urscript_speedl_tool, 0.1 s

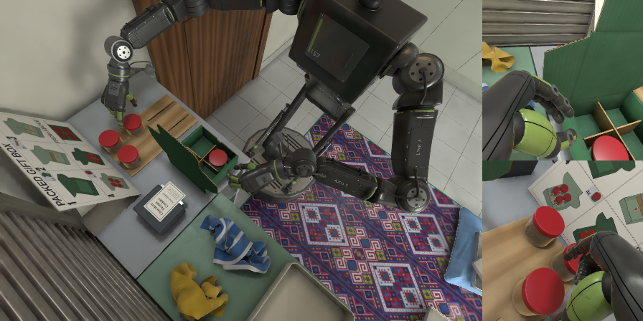R -331 763 490, -1 100 -1, -28 -1 -96, 58, tips 15 -3 124, 15 96 126, 6 44 74, -10 40 66, -22 39 59. L 47 713 271, -53 71 46, 66 1 75, 13, tips 15 -33 125, 24 -61 126, 6 -61 126, -10 -41 66, -22 -39 60. Base. Camera 872, 9 91 40, 100 -10 0

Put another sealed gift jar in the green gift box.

speedl(in_tool([0.003, -0.002, 0.022, 0.00, 0.00, 0.00]), a=5) # right
rq_move(112) # right
set_thumb([0.000, 0.045, 0.001]) # right
set_index([-0.001, -0.046, 0.001]) # right
set_middle([0.000, 0.000, 0.000]) # right
set_ring([0.000, 0.000, 0.000]) # right
set_little([0.000, 0.000, 0.000]) # right
speedl(in_tool([0.000, 0.000, 0.000, 0.00, 0.00, 0.00]), a=5) # left
rq_move(219) # left
set_thumb([0.000, 0.000, 0.000]) # left
set_index([0.000, 0.000, 0.000]) # left
set_middle([0.000, 0.000, 0.000]) # left
set_ring([0.000, 0.000, 0.000]) # left
set_little([0.000, 0.000, 0.000]) # left
set_base([0.000, 0.000, 0.00])
